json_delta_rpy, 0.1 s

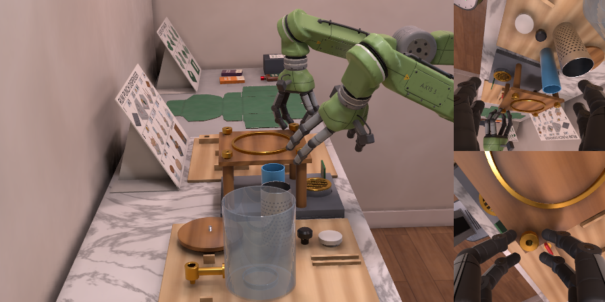R 601 -74 176, 0 0 -100, 93 -36 0, 33, tips 18 -24 147, 18 25 146, -18 22 146, -18 -21 146. L 513 273 242, 33 -47 -82, 82 57 0, 126, tips 18 74 146, 18 -74 147, -18 -74 147, -18 74 146. Base. Camera 483 1518 697, 18 -92 -35, -98 -17 -4

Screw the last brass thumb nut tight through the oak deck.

{"right": {"position": {"x": 1.4, "y": 1.9, "z": -0.7}, "rotation": {"roll": 0.1, "pitch": 0.3, "yaw": 12.4}, "grip": 0.25}}
